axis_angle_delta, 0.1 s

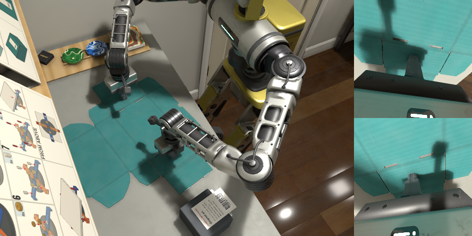R 435 -154 15, 1 0 -100, 98 18 1, 0. L 372 156 15, 0 0 -100, -98 -18 0, 0. Base. Camera 604 644 1037, -25 -50 -83, -90 43 2

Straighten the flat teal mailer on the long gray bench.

right position: -0.8 -0.5 -0.8; rotation: 0.03 0.09 -1.00 7.5
left position: 4.1 0.3 -0.7; rotation: -0.03 -0.09 -1.00 7.5; gripper: 0.1
base: 0.0 0.0 0.0
